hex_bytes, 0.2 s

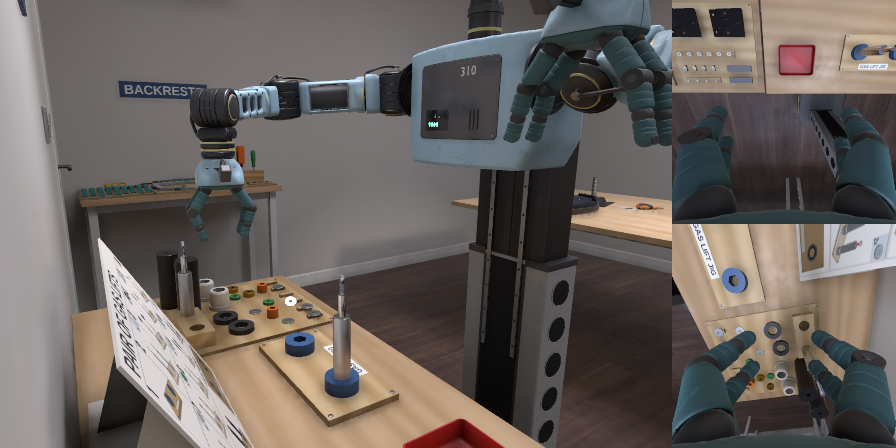R -211 185 805, 0 100 -1, -93 0 -38, 56, tips 19 -36 131, 19 36 131, -19 36 131, -19 -36 131. L 242 4 448, 0 100 0, -51 0 86, 112, tips 19 66 131, 19 -66 131, -19 -66 131, -19 66 131. Base. Camera 416, 0 21 98, 100 0 0

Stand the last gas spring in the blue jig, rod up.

6079447F88067FC8097FD8008008008008008008008008008008008008008047FF800800800000800800800800800800800800800800800800800800800
